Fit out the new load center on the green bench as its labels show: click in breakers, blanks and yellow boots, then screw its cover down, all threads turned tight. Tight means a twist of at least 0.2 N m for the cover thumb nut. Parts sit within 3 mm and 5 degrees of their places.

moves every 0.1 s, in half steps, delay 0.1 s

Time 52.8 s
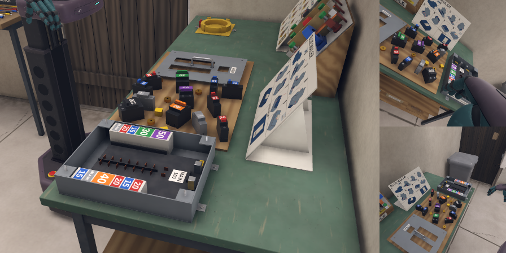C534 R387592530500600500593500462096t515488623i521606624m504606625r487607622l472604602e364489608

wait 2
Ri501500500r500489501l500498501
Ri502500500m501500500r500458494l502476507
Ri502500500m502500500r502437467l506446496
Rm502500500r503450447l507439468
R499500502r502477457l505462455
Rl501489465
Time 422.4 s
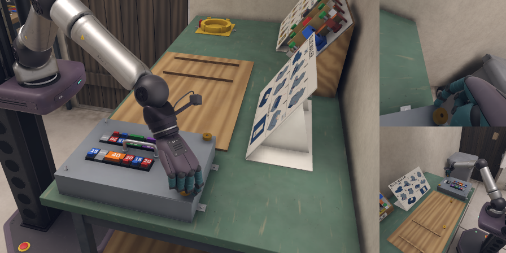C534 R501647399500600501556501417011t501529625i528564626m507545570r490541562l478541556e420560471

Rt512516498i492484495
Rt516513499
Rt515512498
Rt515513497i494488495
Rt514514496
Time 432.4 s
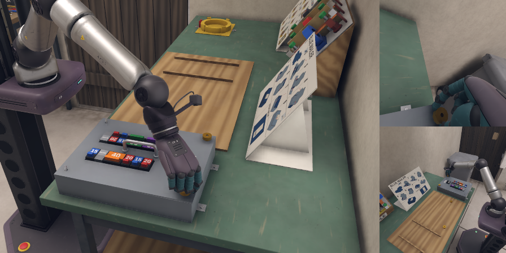C534 R501647399500600501556501417003t502533625i528556625m507545570r490541562l478541556e420560471

Rt515513497i494489495
Rt514514496i493488494
Rt513516495
Rt513517494i495486494
Rt512519493i496485494
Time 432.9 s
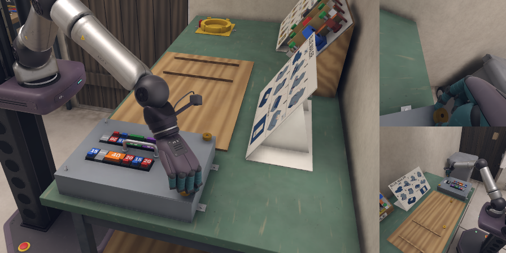C534 R501647399500600501556501417008t509530625i523560625m507545570r490541562l478541556e420560471

hold
Rt508520493i498484494
Rt500500499i496502500
Rt499497500i497504500
Rt499494500i498505500
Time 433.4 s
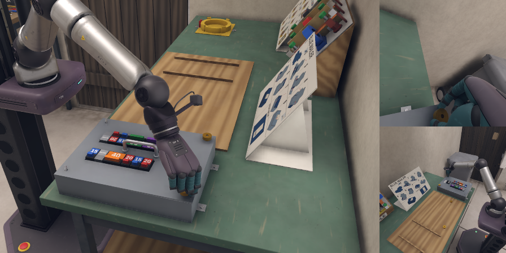C534 R501647399500600501556500417009t519530625i517563626m507545570r490541562l478541556e420560471

Rt497496500i500504500
Rt491498500i506501500
Rt485503500i512497500
Rt484507500i514494500
Rt490508499i509492499
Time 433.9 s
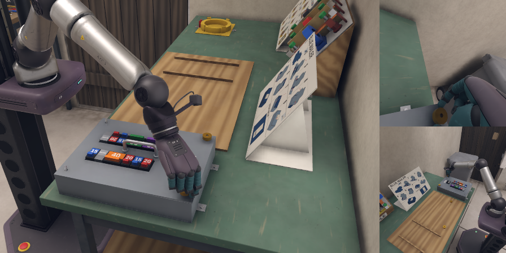C534 R501647399500600501556500417016t509525625i521567626m507545570r490541562l478541556e420560471

Rt501511499i501490498
Rt510515498i494485496
Rt514518497i492483494
Rt516513499i494488496
Rt515513498
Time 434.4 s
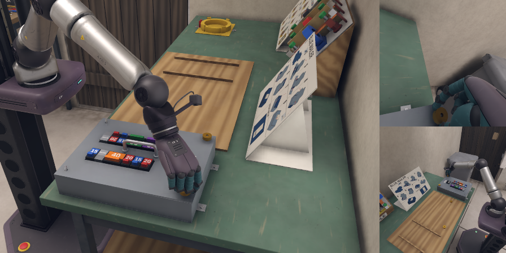C534 R501647399500600501556501417003t502533625i528556625m507545570r490541562l478541556e420560471

Rt515514497i494489495
Rt514515495i494488494
Rt513517494i493487493
Rt512518494i494486494
Rt511519493
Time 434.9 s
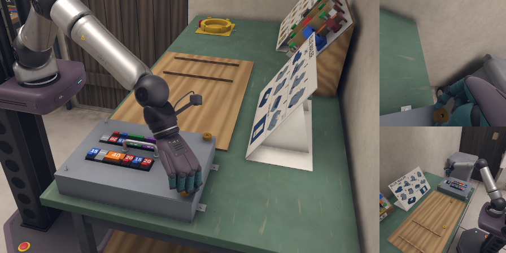C534 R501647399500600501556501417008t510530625i523560625m507545570r490541562l478541556e420560471

hold
hold
Rt499498499i498503500
Rt498494500i497506500
hold
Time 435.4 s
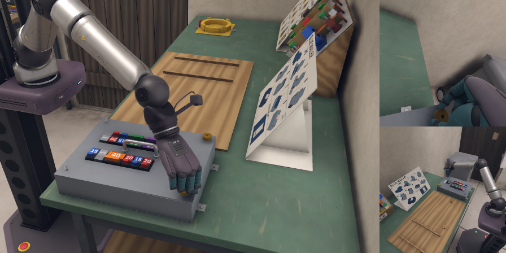C534 R502647399500600501556500417009t519530624i517563626m507545570r490541562l478541556e420560471

Rt493496500i503503500
Rt488501500i511499500
R499500502t484505500i515495500
Rt486507500i512493500
Rt496510500i504491499
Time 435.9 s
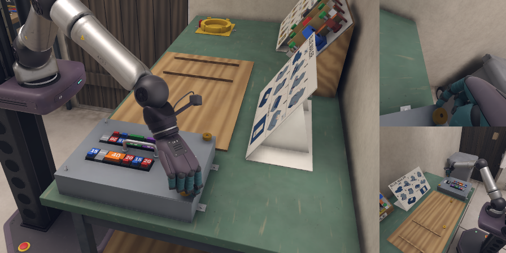C534 R501647399500600501556501417014t506527625i525566626m507545570r490541562l478541556e420560471

Rt507514499i496487497
Rt513517497i491483494
Rt516513498i493488495
hold
Rt515513497
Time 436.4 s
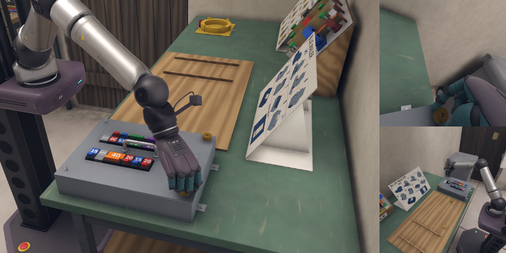C534 R501647399500600501556501417003t503533625i527557625m507545570r490541562l478541556e420560471

Rt514515496i495488495
Rt514516494i494488494
Rt513517494i494487494
Rt511519493i494486494
Rt509519493
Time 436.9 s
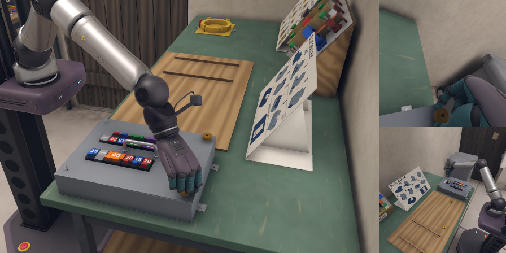C534 R501647399500600501556501417008t512530625i522560625m507545570r490541562l478541556e420560471

Rt507520493
Rt500499499i497502500
Rt498496500i498505500
Rt498494500i498506500
Rt496496500i502504500
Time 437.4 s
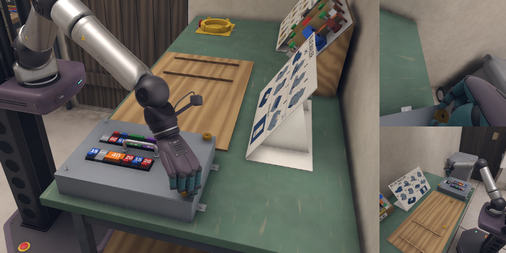C534 R502647399500600501556500417011t518529624i515565626m507545570r490541562l478541556e420560471

Rt490499500i508501500
Rt485503500i513496500
Rt485507500i514493500
Rt492508500i508492500
Rt502512499i499489498
